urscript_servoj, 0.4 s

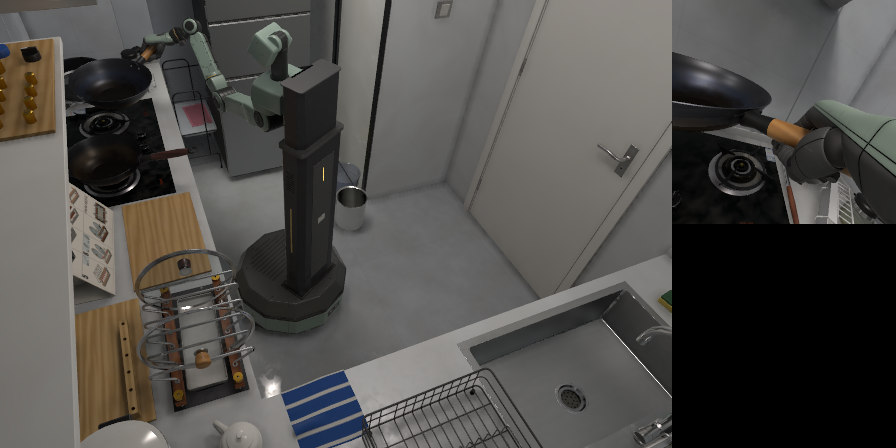R joints 15 65 75 55 -95 -21, 812 23 1089, 19 46 -87, 72 54 44, 0, tips 43 74 131, 25 80 153, 7 34 106, -13 39 78. Torso joints 416. Base. Camera -1012 1146 2198, 38 -57 -73, -80 -60 6
servoj([0.2591, 1.1363, 1.3115, 0.9593, -1.6561, -0.3671])
rq_move(255)
set_thumb([0.043, 0.074, 0.131])
set_index([0.025, 0.080, 0.153])
set_middle([0.007, 0.034, 0.106])
set_ring([-0.013, 0.039, 0.078])
set_torso([0.416])
set_base([0.000, 0.000, 0.0000])

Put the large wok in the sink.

servoj([0.2737, 1.1253, 1.2846, 1.0218, -1.6428, -0.3116])
set_thumb([0.049, 0.101, 0.103])
set_index([0.025, 0.074, 0.153])
set_ring([-0.013, 0.041, 0.075])
set_torso([0.431])
set_base([0.000, 0.000, -0.0001])
